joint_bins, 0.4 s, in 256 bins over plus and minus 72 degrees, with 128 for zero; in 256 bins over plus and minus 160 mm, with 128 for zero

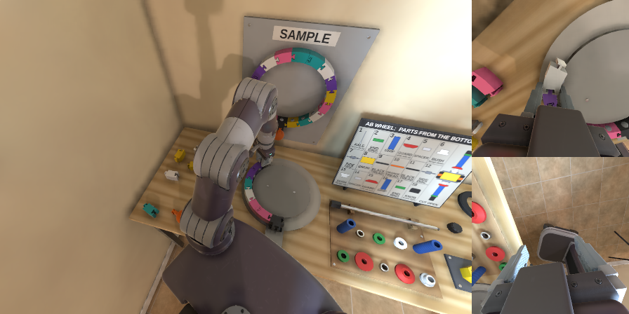R joints 55 12 23 134 1 11 8, 196 -383 835, 0 0 -100, -90 -43 0, 94. L joints 12 32 32 88 1 28 -32, 455 273 783, 1 0 -100, -32 -95 0, 31. Torso joints 630. Base. Head 40 54. Camera -4 46 1496, 45 38 -81, 64 -77 0

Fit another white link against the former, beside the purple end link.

128 128 128 128 128 128 128 255 128 128 128 128 128 128 128 1 128 128 128 128 128 128
